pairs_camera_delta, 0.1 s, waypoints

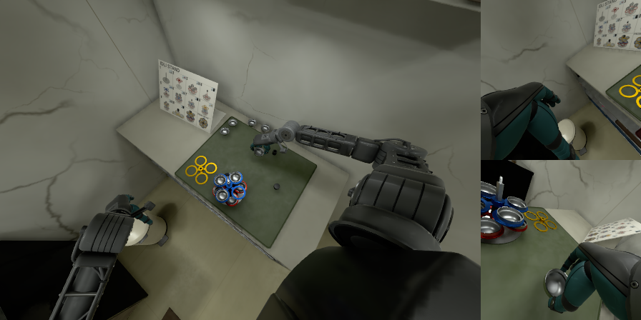R 99 -49 859, -2 45 89, -96 -26 11, 32, tips 15 13 124, 15 78 125, 7 43 65, -10 41 58. L -346 172 548, 0 45 89, 76 57 -29, 96, tips 15 12 123, 21 -106 124, 4 -106 125, -13 -107 122. Base. Camera 1673, 0 -45 -89

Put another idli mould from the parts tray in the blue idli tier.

R: position x=-17 y=+27 z=-25 rotation rx=-0.2 ry=-4.3 rz=-8.7 grip=-14 thumb thumb_x=+1 thumb_y=+16 thumb_z=-2 index index_x=+2 index_y=-16 index_z=-3 middle middle_x=+0 middle_y=+0 middle_z=-1 ring ring_x=+0 ring_y=+1 ring_z=-1 | L: position x=+0 y=+0 z=-1 | base forward=-1 left=+0 turn_left=+0.0
